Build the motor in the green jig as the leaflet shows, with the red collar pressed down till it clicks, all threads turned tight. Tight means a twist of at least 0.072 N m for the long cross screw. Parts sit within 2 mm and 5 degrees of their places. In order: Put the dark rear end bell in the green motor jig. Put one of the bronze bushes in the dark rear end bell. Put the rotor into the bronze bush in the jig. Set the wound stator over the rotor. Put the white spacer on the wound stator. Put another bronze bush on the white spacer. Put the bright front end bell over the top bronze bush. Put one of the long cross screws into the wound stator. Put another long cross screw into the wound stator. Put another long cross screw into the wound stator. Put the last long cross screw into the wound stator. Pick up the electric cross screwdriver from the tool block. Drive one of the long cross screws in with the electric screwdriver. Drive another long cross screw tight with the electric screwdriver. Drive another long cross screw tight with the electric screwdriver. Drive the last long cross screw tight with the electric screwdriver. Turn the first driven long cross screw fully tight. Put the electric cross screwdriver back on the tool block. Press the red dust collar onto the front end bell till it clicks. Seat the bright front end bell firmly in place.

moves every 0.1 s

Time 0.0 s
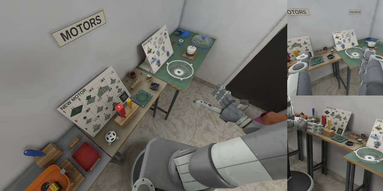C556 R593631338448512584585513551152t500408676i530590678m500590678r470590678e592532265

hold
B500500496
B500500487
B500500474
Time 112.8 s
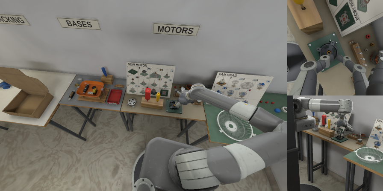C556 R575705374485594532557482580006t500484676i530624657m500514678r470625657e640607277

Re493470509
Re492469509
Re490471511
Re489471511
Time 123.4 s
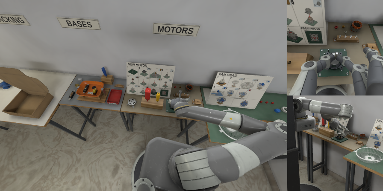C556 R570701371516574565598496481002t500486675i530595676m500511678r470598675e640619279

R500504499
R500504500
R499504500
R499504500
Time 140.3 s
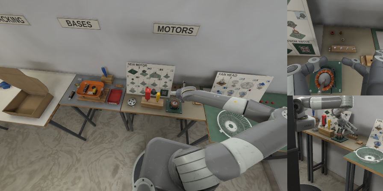C556 R582700391512583555599496485037t500467658i530621661m500528660r470624657e637602287

R524515541496497499500t500502500m500495500e491504522
R523520540496498499500t500503501m500497500e490510525
R522522538496498498500t500505501e489513526
R519522534496498498500t500504500m500498499e489513524
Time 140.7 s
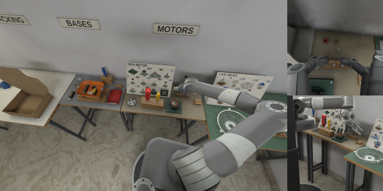C556 R592709408511586550599493489030t500471658i530621661m500524660r470624657e632606297

R517519528497498498500t500505499i500501499m500494497r500496504e491514519
R512513519498498499500t500499500i500504496m500498499r500501500
R507509511499499499500t500503499i500502498m500495498r500497503
R503504505t500501501i500505496m500503502r500502498
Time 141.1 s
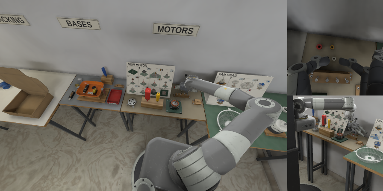C556 R597715416511587547599491492023t500473657i530619662m500520658r470622659e629610304

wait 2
Ri500504496r500503497
hold
Ri500503497
Ri500504496
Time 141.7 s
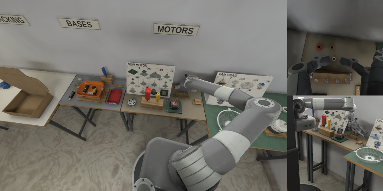C556 R597715416512587548599491492026t500474658i530622660m500523660r470622659e629611304

hold
hold
R500504500i500503497
R500508500
R500513500
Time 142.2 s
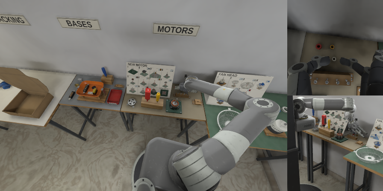C556 R597717416512587548599491492026t500474658i530621660m500523660r470622659e629612305

R500516500e500513501
R500517500i500503497e499513502
R500515500e499511502
R500509500e500507502
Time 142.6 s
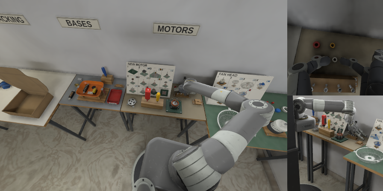C556 R597724416512587548599491492026t500474658i530620661m500523660r470622659e628617305

R500504500i500503497e499504501
Re500502500
Ri500503497
Ri500503497
Ri500506494
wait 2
Rt500505500m500495500r500503497
